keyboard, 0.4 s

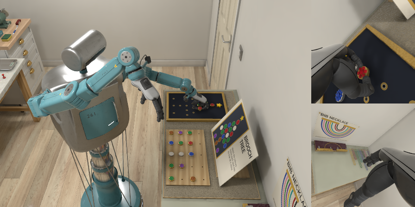R -36 766 852, 0 100 0, 61 0 -79, 96, tips 15 -12 123, 21 106 124, 4 106 125. L 264 1355 1496, 0 100 0, -100 0 3, 14, tips 17 -26 107, 18 -66 108, 7 -44 63. Base. Camera 1386, -2 65 76, 100 3 0

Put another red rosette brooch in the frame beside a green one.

L> f8 x14
